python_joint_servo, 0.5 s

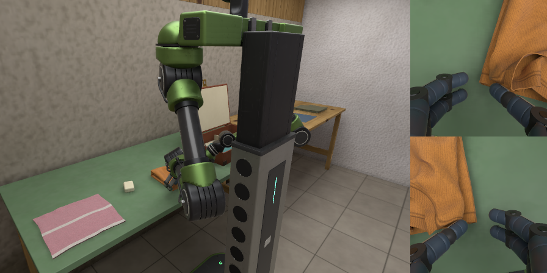R joints -47 -43 136 9 -43 132, 269 -70 47, 46 -1 -89, -14 -99 -6, 26, tips 0 -22 145, 12 21 147, -12 21 147. L joints -28 -47 137 28 -46 107, 272 108 46, 45 1 -89, 15 -99 7, 26, tips 0 22 146, 12 -21 147, -12 -21 147. Torso joints 620. Base. Camera -518 743 665, 64 -69 -35, -73 -68 2
right.servo_j([-0.817, -0.755, 2.372, 0.163, -0.755, 2.299])
right.gripper.move(0.026)
right.move_thumb(0.000, -0.022, 0.145)
right.move_index(0.012, 0.021, 0.147)
right.move_middle(-0.012, 0.021, 0.147)
left.servo_j([-0.497, -0.825, 2.390, 0.495, -0.804, 1.860])
left.gripper.move(0.026)
left.move_thumb(0.000, 0.022, 0.146)
left.move_index(0.012, -0.021, 0.147)
left.move_middle(-0.012, -0.021, 0.147)
torso.move(0.620)
base.move(0.000, 0.000, 0.000)

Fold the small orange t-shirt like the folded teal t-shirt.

right.servo_j([-0.434, -0.633, 2.493, 0.532, -1.337, 2.023])
right.move_middle(-0.012, 0.021, 0.146)
left.servo_j([-0.173, -0.680, 2.507, 0.640, -1.437, 1.813])
